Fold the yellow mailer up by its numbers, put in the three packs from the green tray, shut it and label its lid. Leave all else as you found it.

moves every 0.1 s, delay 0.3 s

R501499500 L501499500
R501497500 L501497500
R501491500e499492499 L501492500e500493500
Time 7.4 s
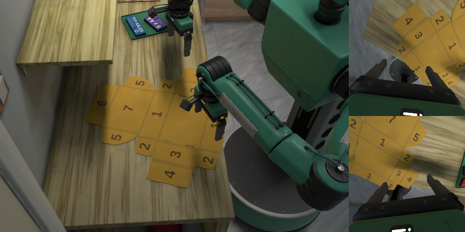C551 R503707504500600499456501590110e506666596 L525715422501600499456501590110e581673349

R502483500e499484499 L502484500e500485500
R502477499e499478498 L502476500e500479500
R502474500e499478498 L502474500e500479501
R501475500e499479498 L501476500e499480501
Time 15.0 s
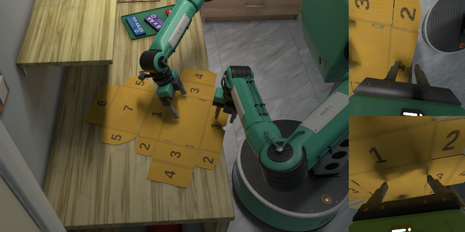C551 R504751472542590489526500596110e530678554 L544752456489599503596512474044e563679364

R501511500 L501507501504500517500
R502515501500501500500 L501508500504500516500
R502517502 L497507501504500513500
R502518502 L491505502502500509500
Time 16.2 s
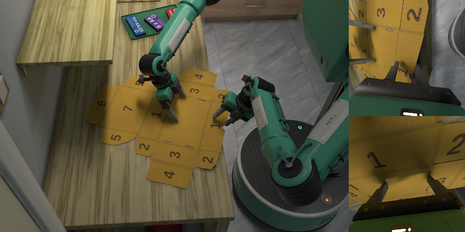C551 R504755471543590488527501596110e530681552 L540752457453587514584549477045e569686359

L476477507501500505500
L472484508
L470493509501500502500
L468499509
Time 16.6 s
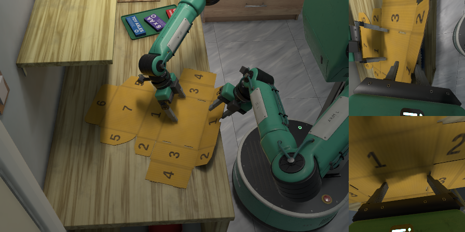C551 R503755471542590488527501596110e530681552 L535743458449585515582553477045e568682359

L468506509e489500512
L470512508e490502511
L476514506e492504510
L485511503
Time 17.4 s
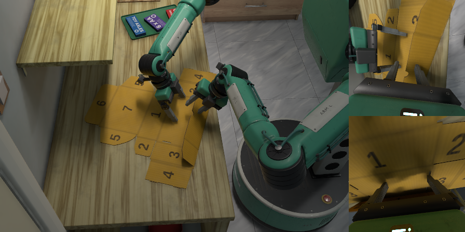C551 R503755471542590488527501596110e530681552 L516745464447583516581555478044e561681366

L494511501
L494512501
L494513501
L494514501
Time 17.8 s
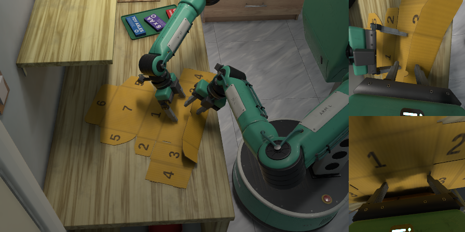C551 R503755471542590488527501596110e530681552 L515746464447583516581555478044e561681366

L494517501
L494518501
L496515500500500500503
L497513500500500501503
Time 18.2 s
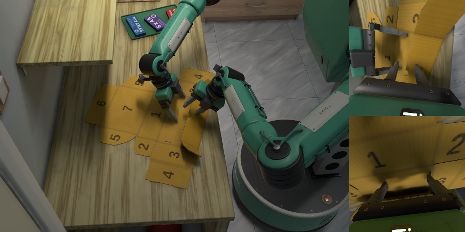C551 R503755471542590488527501596110e530681552 L514749464447584516581555478043e561683367

hold
hold
L499509500
L502500499
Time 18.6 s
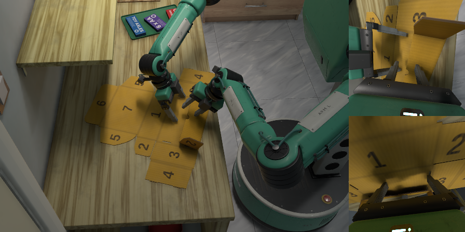C551 R503755471542590488527501596110e530681552 L513749464447583516580555478045e560683368

L506492498500500500500
L511487497
L515485496
L517485495
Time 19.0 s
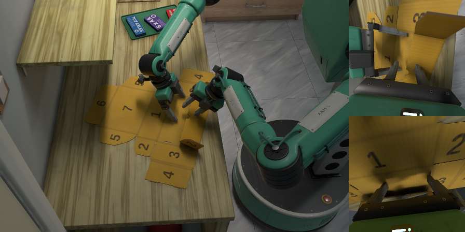C551 R503755471542590488527501596110e530681552 L514747464447583515580555478046e561682367

L518488495
L517492496
L516496496e504496496
L515499496
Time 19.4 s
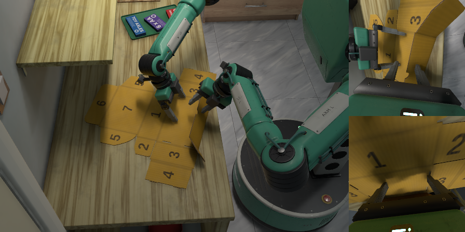C551 R503755471542590488527501596110e530681552 L521741462447583516580555478046e563680363

L512500497
L506500499
L502500500
hold
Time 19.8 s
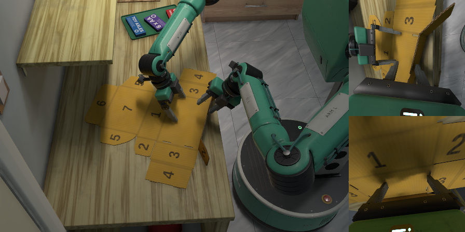C551 R503755471542590488527501596110e530681552 L527740460447583515580556478046e565679361

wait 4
L499502500
hold
L499501500
L499500501
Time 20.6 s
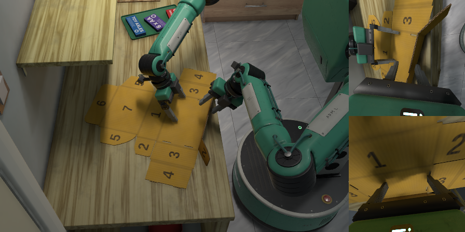C551 R503755471542590488527501596110e530681552 L528740460447583515580555478046e565679361

hold
R504518502500500501500 L500498500500500499500
R504518502501500504500 L503486497499499495500
R504518501502500506500 L504476494499498491500
R504518501502500507500 L496478489500493490500
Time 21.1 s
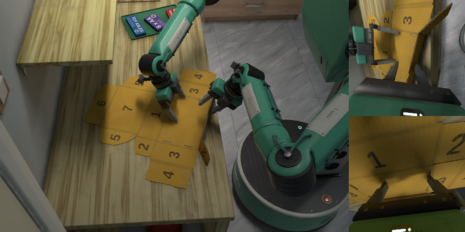C551 R503755471542590488527501596110e530681552 L528741460447583515580555478046e565679361

R504518501502500508500 L485488485502487490500
R503517501502500508500 L475497481504480490500
R503517501502500508500e500497502 L468502479505476490500
R503517501502500508500 L465505477505475490500
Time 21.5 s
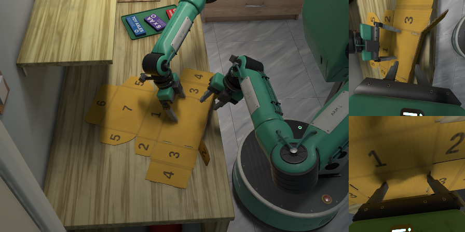C551 R503755471534593490527500596110e530678554 L527733457456589512588545484046e566673359

R503517501502500507500 L464506477505475490500e497500503
R502517501502500507500 L464506477505474490500e495499505
R502517501502500507500 L465506478505474491500
R502516501502500507500 L465506478505475491500
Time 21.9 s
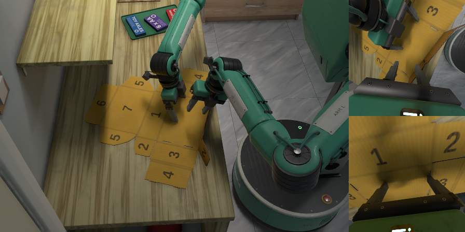C551 R503755471522597493527500596110e529674555 L514733448467594505593532518046e565673359

R503516501502499507500 L465506478505475490500
R502516501502499507500 L465506477505475490500
R502516501502500507500 L465507478505474491500
R502516501502500507500 L466507478505474491500
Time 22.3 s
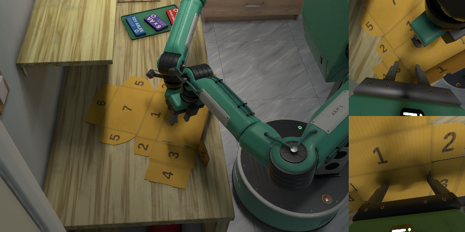C551 R503755471511599496528500596110e529670555 L499735439480598502583516553046e563674362

R503515501502499507500 L466506478505475491500
R503515501502499507500 L467507479504476491500e486504520
R502516501502499507500 L469510482504477491500e485504523
R502516501502500507500 L476515488503482493500e487507522
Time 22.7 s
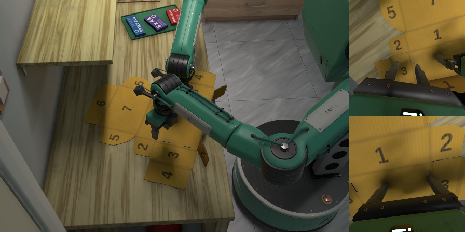C551 R503756471499600500528500596110e529667553 L484738429493600505559500581046e558677368

R502516501502500508500 L484522495502487496500e490511519
R502517501502500508500 L493533504501493498500e494516516
R502517501502499507500 L500540510500497499500
R502517501501499504500 L502532510
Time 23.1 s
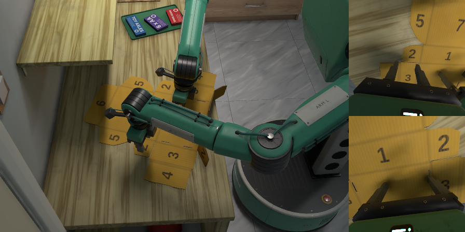C551 R503756471490599503528500596110e529665552 L473741423502600509534490594046e554678375

L501517505
R502518502 L500508502500500501500
L500511502
L502511507
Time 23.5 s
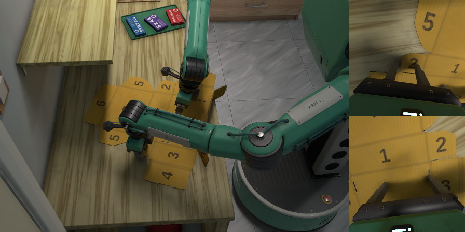C551 R503755471480598506528500596110e528662550 L472755426504599510527489596046e552685381

L503508512
L503501513504501498497
L503491514508501497500
L503483513510501497500
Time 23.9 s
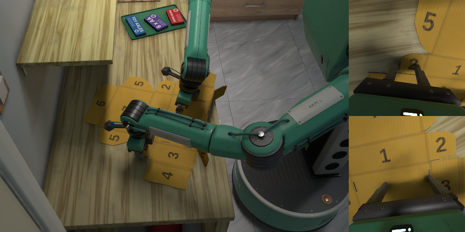C551 R503755471479598506528500596110e528662550 L472755426502600509526491596047e552685381

L504478515509501498500
L505479518509500498500
L505483518509500497500e500496499
L503497509509501497500
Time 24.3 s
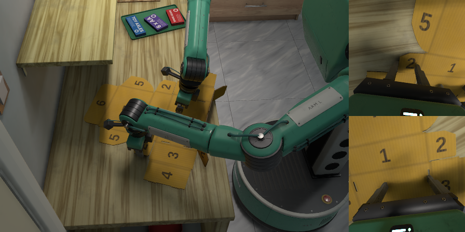C551 R503755471480598506528500596109e528662551 L472751428504599515527484595046e553684380

L500510498509501497500
L499515492509500497500
L499512491509500497500
L499515492508500497500
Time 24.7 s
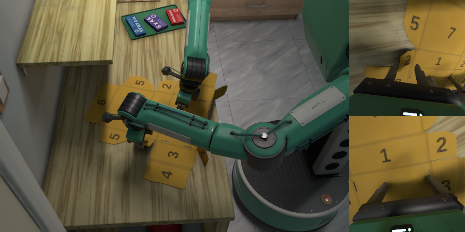C551 R503755471480598506529500596109e529662551 L473745431506597523526477594045e553683379

L499519494506500498500
L501513504504500498500
L503501512502501498500
L505493517501502495500
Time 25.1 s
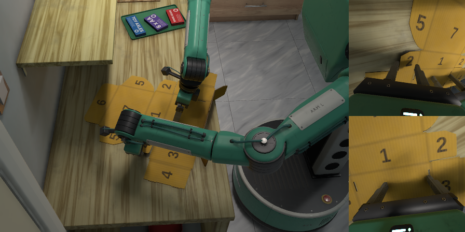C551 R503755471480598506528500596109e529662550 L472752427510593534525464590044e554689380

L505485518500503492497
L506483520496504490500
L508488523492505489489
L508495520487505490500
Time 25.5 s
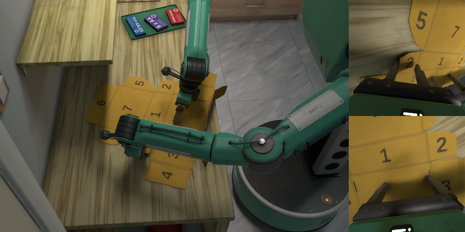C551 R503755471480598506528500596109e528662550 L473752429514592536525461589045e553689381

L506497513485504492491
L504501508483503494500e487490531
L502505505482502496490e488491531
L501507503482501496500
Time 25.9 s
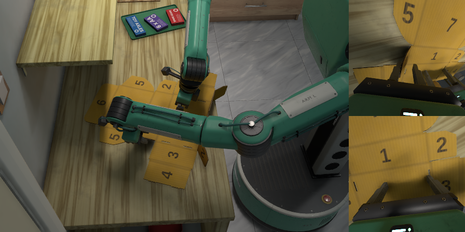C551 R503755471480598506528500596109e529662550 L476746437530593521526471592024e546684395

L500508502483501497487
L500505501489501498500
hold
hold
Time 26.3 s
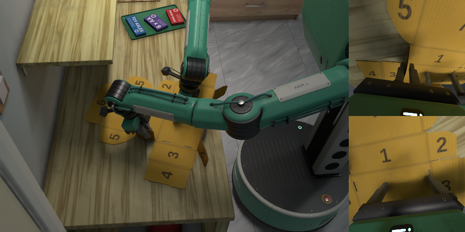C551 R503755471480598506528500596109e528662550 L477748438536593497527493596004e541681407

hold
L499502500502500507508
L499500500504501516500
L500499499507501522500
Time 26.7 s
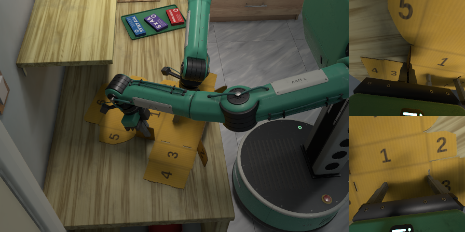C551 R503755471480598506528500596109e529662550 L477748439535593490528500596002e541681408

L502497498508500523500
L504497498507500524500e524497447
L505496498507500523500e525496452
L506497498507500523500
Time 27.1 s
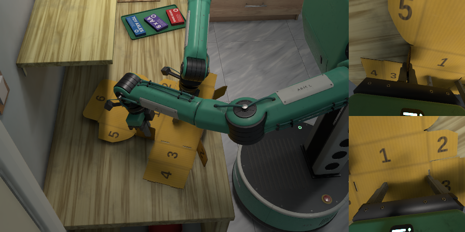C551 R503755471480598506529500596109e529662550 L477748438515599495529500596003e547680388

L507497498507500522500
L508497497507501522500
L508498497507501522500
L509499498506500522500
